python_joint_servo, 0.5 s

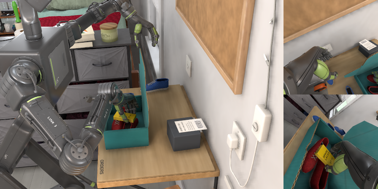R joints 50 32 -69 126 50 -65 -6, 353 23 79, 26 4 -96, 6 100 6, 40, tips 13 18 124, 20 74 125, 4 73 126, -12 67 122, -28 90 109. L joints 98 77 -70 128 82 -81 70, 417 263 312, 6 -30 -95, -98 -21 0, 54, tips 15 -12 125, 21 -82 126, 4 -81 125, -12 -82 121, -27 -84 109. Torso joints 425. Base. Camera 574 -1062 836, -12 85 -51, 99 12 -4
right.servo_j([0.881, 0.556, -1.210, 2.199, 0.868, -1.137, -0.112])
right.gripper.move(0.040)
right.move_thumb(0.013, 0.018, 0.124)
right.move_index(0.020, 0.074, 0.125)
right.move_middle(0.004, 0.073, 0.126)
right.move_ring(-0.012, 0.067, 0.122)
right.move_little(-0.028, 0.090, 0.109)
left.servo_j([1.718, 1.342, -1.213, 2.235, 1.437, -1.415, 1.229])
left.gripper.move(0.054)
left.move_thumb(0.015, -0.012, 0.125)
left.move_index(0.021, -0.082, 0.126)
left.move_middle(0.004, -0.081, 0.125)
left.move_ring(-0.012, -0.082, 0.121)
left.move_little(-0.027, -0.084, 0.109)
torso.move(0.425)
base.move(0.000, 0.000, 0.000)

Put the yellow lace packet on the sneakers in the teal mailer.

right.servo_j([0.875, 0.556, -1.214, 2.196, 0.863, -1.132, -0.114])
right.gripper.move(0.025)
right.move_thumb(0.015, 0.026, 0.123)
right.move_index(0.021, 0.070, 0.125)
right.move_middle(0.004, 0.070, 0.125)
right.move_ring(-0.012, 0.068, 0.122)
right.move_little(-0.027, 0.090, 0.109)
left.servo_j([1.717, 1.342, -1.214, 2.234, 1.437, -1.415, 1.228])
left.gripper.move(0.055)
